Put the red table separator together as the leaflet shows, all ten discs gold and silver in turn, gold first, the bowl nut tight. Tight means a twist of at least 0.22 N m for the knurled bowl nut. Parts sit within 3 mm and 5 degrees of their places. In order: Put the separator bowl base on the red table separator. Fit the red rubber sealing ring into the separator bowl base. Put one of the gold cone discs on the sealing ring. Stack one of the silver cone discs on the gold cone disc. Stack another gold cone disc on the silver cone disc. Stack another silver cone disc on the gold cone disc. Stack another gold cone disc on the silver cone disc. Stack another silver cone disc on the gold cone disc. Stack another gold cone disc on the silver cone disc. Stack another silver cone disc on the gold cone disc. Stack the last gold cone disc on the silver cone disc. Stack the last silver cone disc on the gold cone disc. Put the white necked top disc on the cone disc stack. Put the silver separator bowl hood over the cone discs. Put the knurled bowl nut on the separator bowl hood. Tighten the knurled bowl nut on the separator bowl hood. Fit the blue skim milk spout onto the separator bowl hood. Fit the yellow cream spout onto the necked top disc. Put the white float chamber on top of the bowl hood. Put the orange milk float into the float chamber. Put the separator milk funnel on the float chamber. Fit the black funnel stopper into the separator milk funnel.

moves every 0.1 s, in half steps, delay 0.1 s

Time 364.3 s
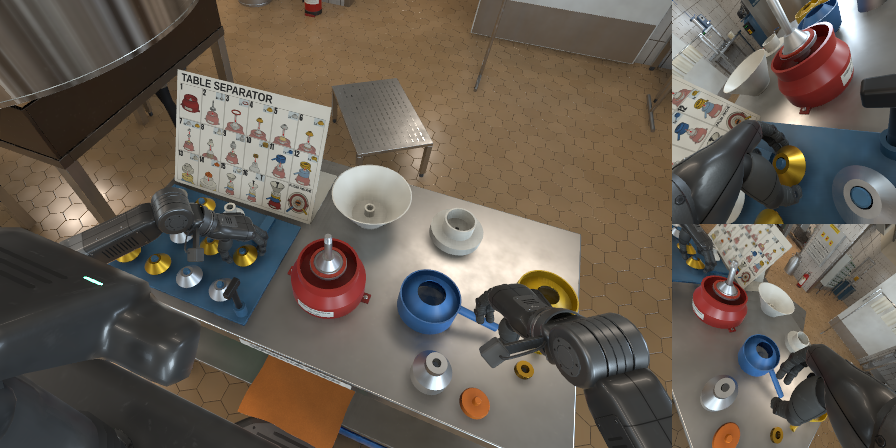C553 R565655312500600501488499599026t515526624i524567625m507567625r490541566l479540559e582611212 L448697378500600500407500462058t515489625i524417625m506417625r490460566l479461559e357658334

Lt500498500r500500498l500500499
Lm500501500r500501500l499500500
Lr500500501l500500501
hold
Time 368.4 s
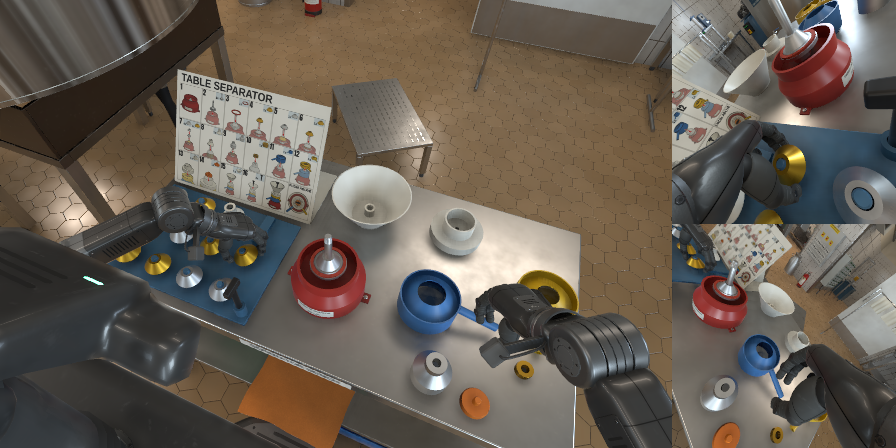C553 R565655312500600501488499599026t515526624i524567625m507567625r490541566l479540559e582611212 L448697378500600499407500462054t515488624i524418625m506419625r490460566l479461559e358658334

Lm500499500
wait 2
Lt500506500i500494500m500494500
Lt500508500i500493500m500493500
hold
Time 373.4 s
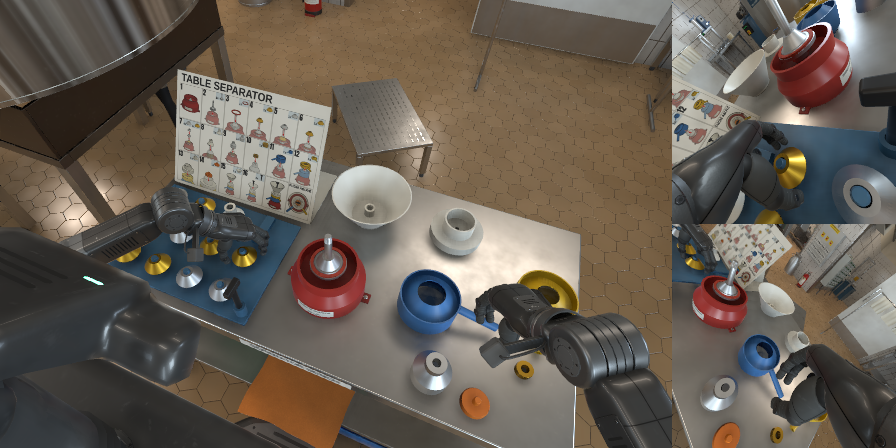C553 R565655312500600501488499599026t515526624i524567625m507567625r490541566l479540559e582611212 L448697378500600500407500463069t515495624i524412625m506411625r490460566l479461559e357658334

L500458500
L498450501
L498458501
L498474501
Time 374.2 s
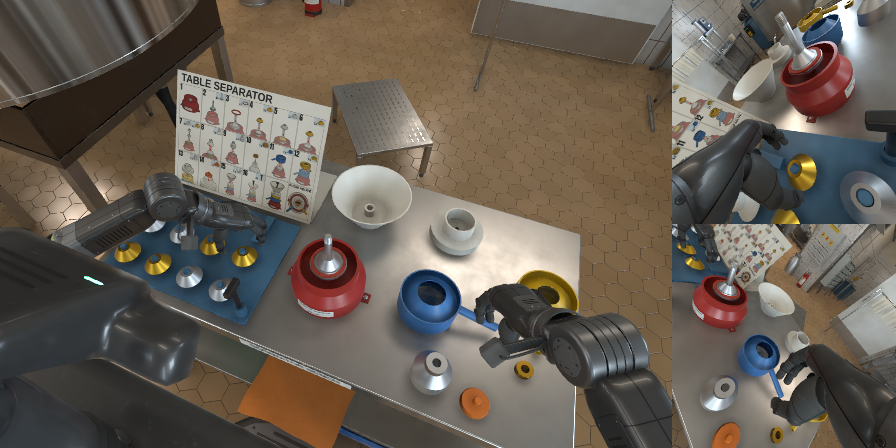C553 R565655312500600501488499599026t515526624i524567625m507567625r490541566l479540559e582611212 L448687378500600500407500463069t515495624i524412625m506411625r490460566l479461559e357655336

L498524501
L500534500
L500536500
L500532500
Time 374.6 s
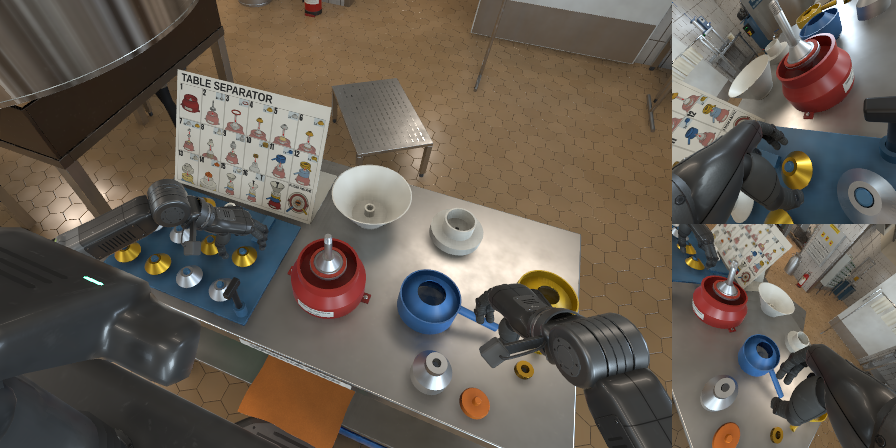C553 R565655312500600501488499599026t515526624i524567625m507567625r490541566l479540559e582611212 L448693378500600500407500463069t515495624i524412625m506411625r490460566l479461559e357656335

L500524500500498500500
L500514500
hold
hold
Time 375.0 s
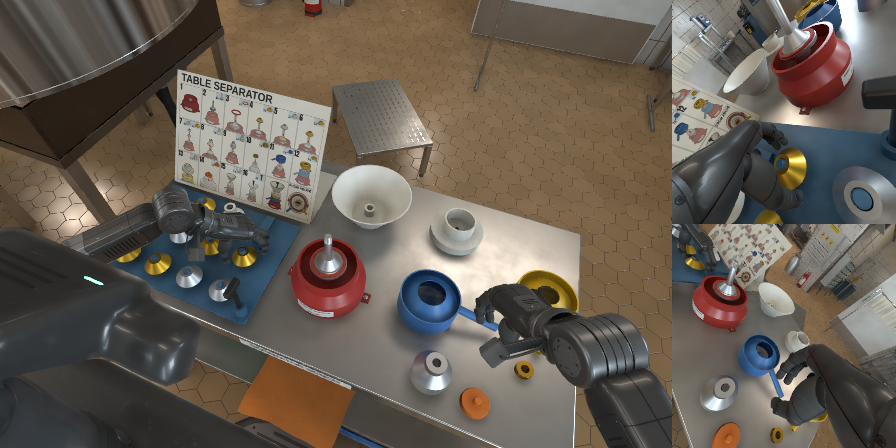C553 R565655312500600501488499599026t515526624i524567625m507567625r490541566l479540559e582611212 L448697378500600500407500462069t515495624i524412625m506411625r490460566l479461559e358658334

hold
L497498499t500495500i500505500m500505500
hold
L498498501t500495500i500505500m500505500
L498498501t500496500i500503500m500504500
Li500501500m500501500r500500499
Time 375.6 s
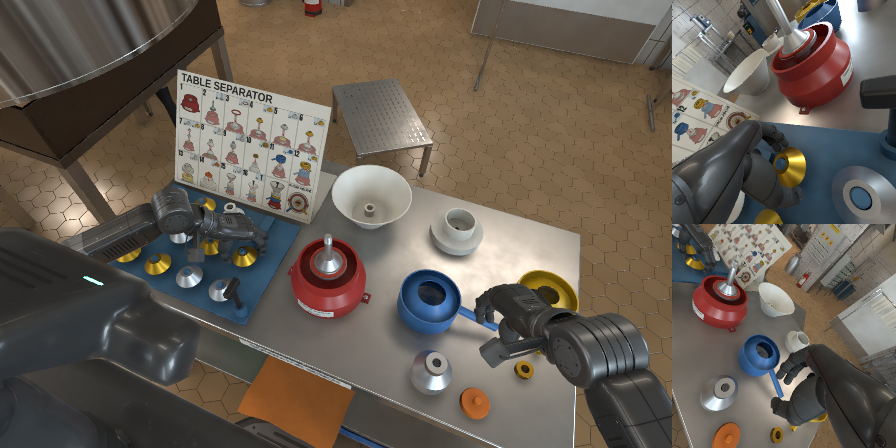C553 R565655312500600501488499599026t515526624i524567625m507567625r490541566l479540559e582611212 L448697378500600500407500462060t515491624i524417625m506416625r490460566l479461559e357658334

Li500501500m500501500r500499498l500500498
Lt500498500i500502500m500501500
Lt500499500i500501500r500500501l500500501
Lt500497500i500501500m500502500r500501500l500500501
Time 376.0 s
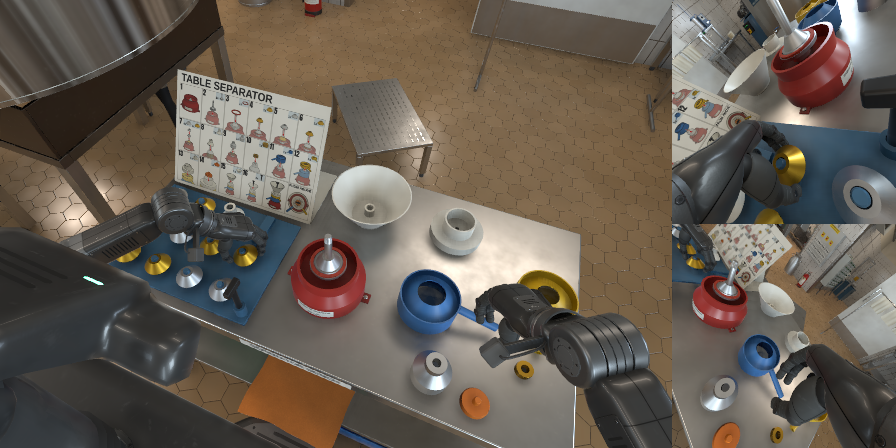C553 R565655312500600501488499599026t515526624i524567625m507567625r490541566l479540559e582611212 L448697378500600500407500462055t515488624i523418626m506418625r490459564l479461558e357658334

Li500501500r500500499l500500499
hold
hold
hold
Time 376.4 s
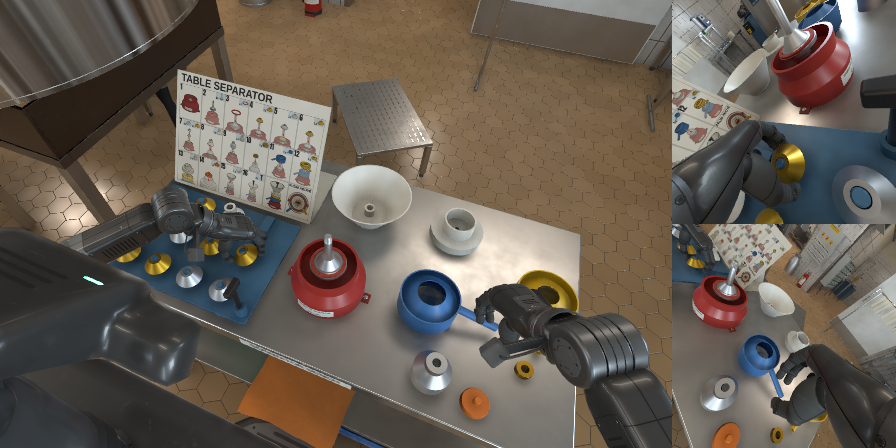C553 R565655312500600501488499599026t515526624i524567625m507567625r490541566l479540559e582611212 L448697378500600500407500462051t515486625i523419626m506420625r490460564l479461558e357658334

Lt500501500i500499500m500499500
Lt500504500i500496500m500496500r500500501l500500501
Lt500508500i500493500m500492500r500500502l500500502
Lt500508500i500493500m500493500
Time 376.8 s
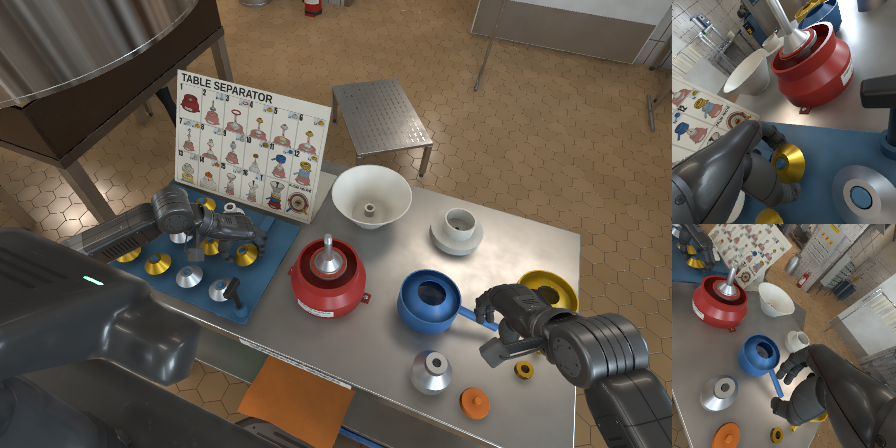C553 R565655312500600501488499599026t515526624i524567625m507567625r490541566l479540559e582611212 L448697378500600500407500462052t515486625i523419626m506419625r490460564l478461557e357658334

hold
Lm500498500
hold
hold
L500478500
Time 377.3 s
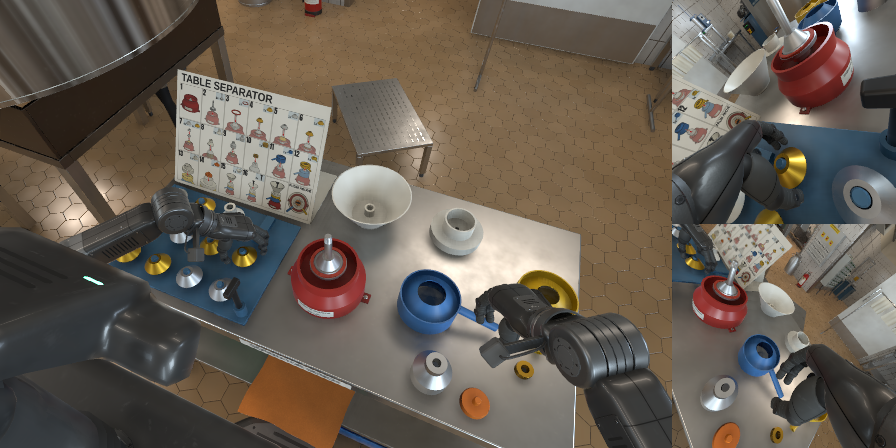C553 R565655312500600501488499599026t515526624i524567625m507567625r490541566l479540559e582611212 L448697378500600500407500462069t515495625i524411626m506411625r490460566l478461559e357658334

L500456500
L500450500
L500460500
L498474501
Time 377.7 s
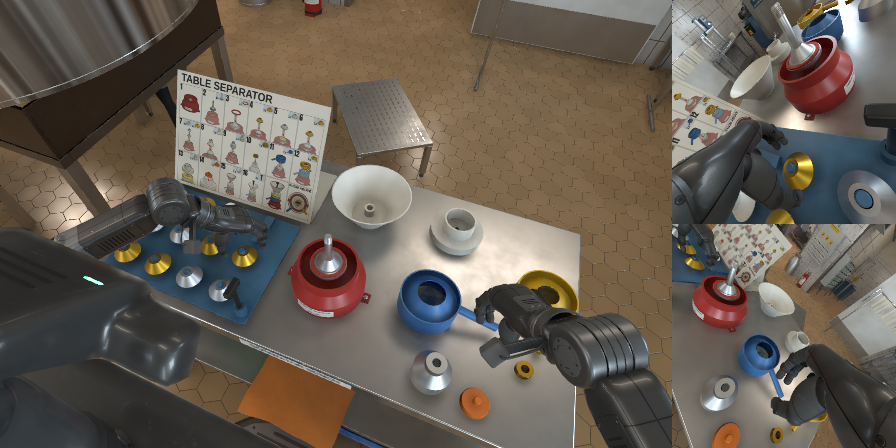C553 R565655312500600501488499599026t515526624i524567625m507567625r490541566l479540559e582611212 L448690377500600500407500462069t515495625i524411626m506411625r490460566l478461559e357656335

hold
hold
hold
L500512500
L500524500
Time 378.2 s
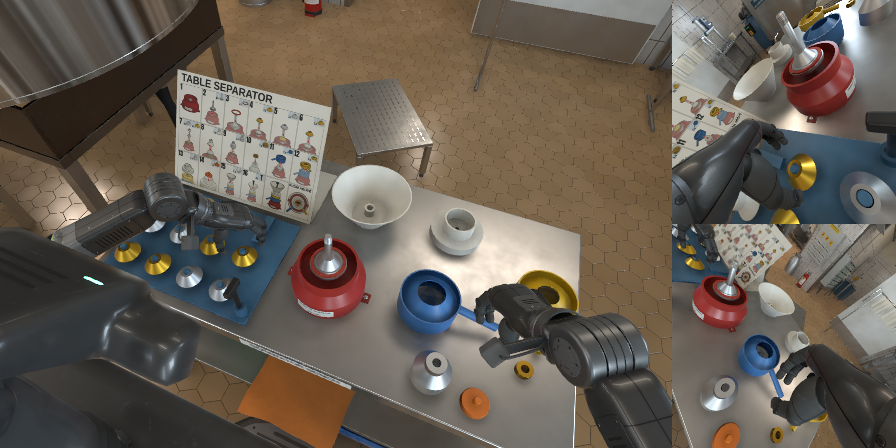C553 R565655312500600501488499599026t515526624i524567625m507567625r490541566l479540559e582611212 L448687378500600500407500462069t515495625i524411626m506411625r490460566l478461559e357655336

L500534500499502498500
L498536501
L498532501
L500524500
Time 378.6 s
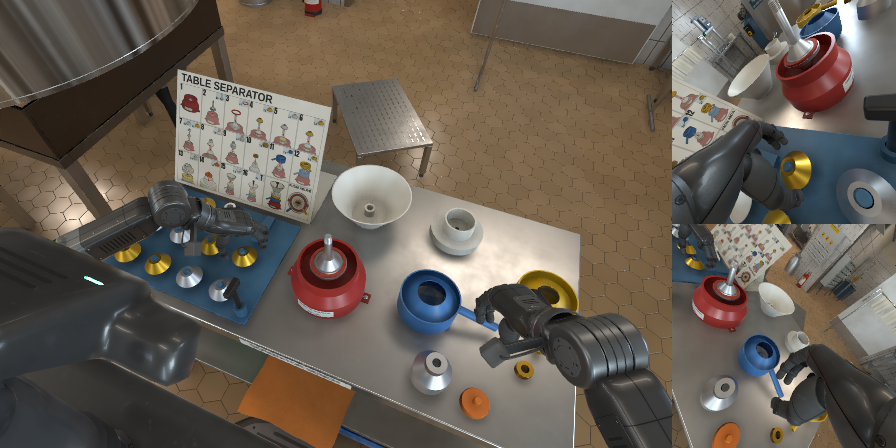C553 R565655312500600501488499599026t515526624i524567625m507567625r490541566l479540559e582611212 L448693378500600500407500463069t515495625i524411626m506411625r490460566l478461559e357657335

L500514500
hold
hold
hold
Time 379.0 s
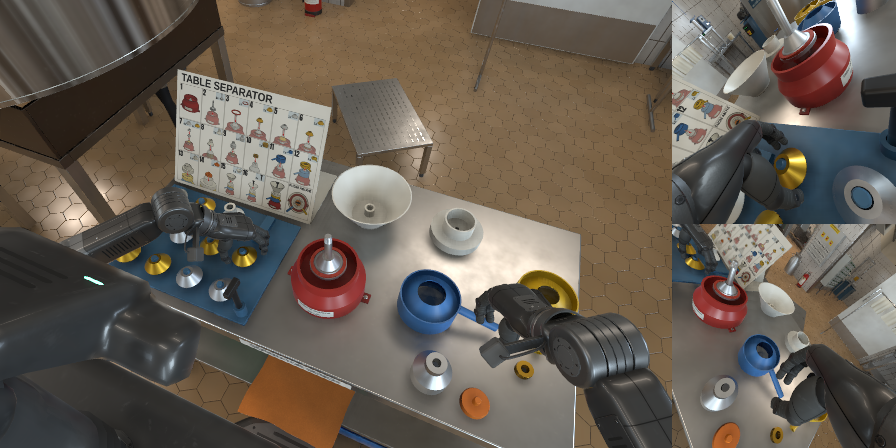C553 R565655312500600501488499599026t515526624i524567625m507567625r490541566l479540559e582611212 L448697378500600500407500463069t515495625i524411626m506411625r490460566l478461559e357658334

Lt500495500i500504500m500505500
L497498499
Li500504500m500505500
Lt500496500i500504500m500504500
Lt500498500i500501500m500501500
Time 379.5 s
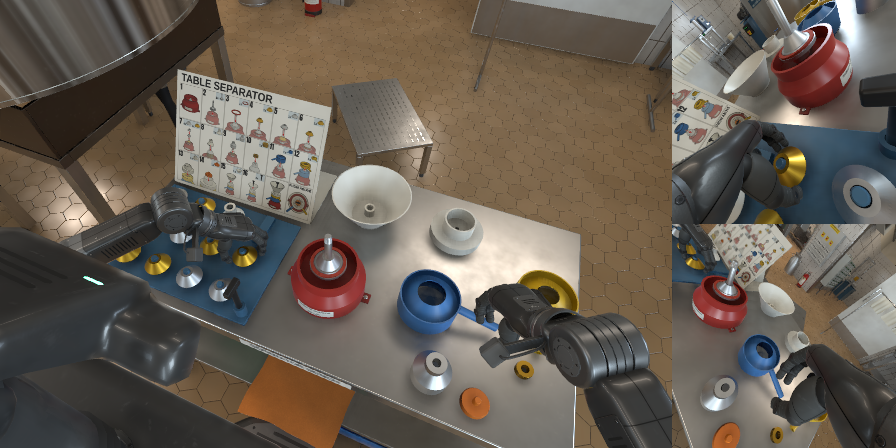C553 R565655312500600501488499599026t515526624i524567625m507567625r490541566l479540559e582611212 L448697378500600500407500463060t515491625i523416626m506417625r490460566l478461559e357658333

Lt500497500i500501500m500501500r500500498l501500499
Li500501500m500501500l501500498
Lt500499500i500501500r500500501l500500501
Lt500498500i500502500m500502500r500500501l500499500
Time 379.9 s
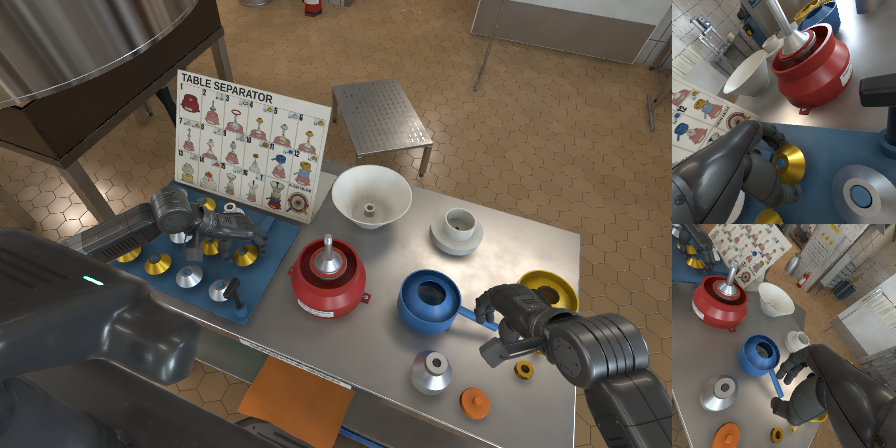C553 R565655312500600501488499599026t515526624i524567625m507567625r490541566l479540559e582611212 L448697378500600500407500463055t515488625i523417626m506418625r490460564l479461558e357658333

Lt499500500i500501500m501500500r500500502l500500501
Lm500499500
Lm500499500
hold
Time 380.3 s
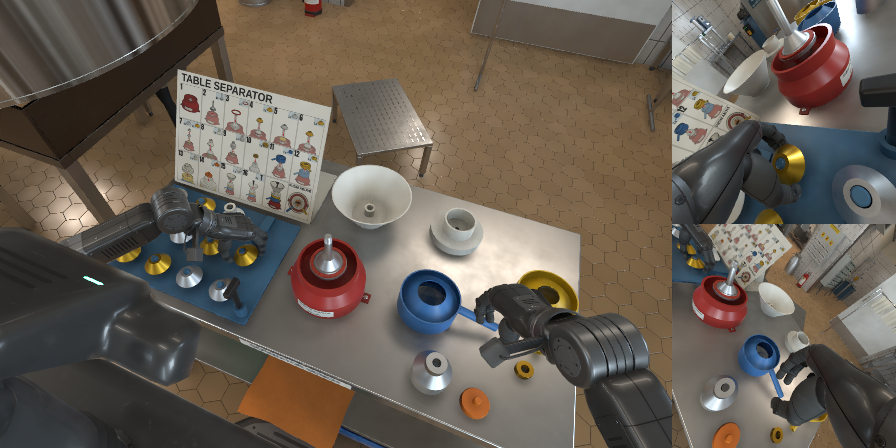C553 R565655312500600501488499599026t515526624i524567625m507567625r490541566l479540559e582611212 L448697378500600500407500463054t515488625i523419626m506419625r490460566l479461559e357658334

hold
Lt501506500i500494500m500494500
Lt501508500i500493500m500493500
hold
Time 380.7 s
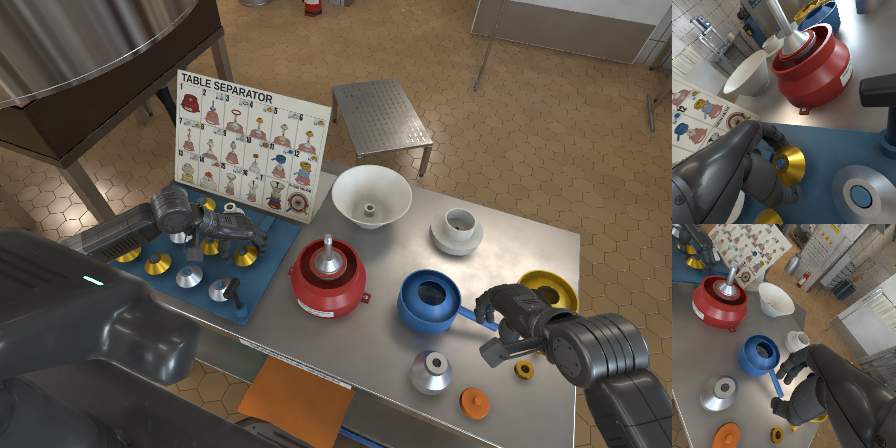C553 R565655312500600501488499599026t515526624i524567625m507567625r490541566l479540559e582611212 L448697378500600500407500463057t515489625i523417626m506417625r490460566l479461559e357658334

Lt500503500
hold
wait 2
L500478500
L500458500
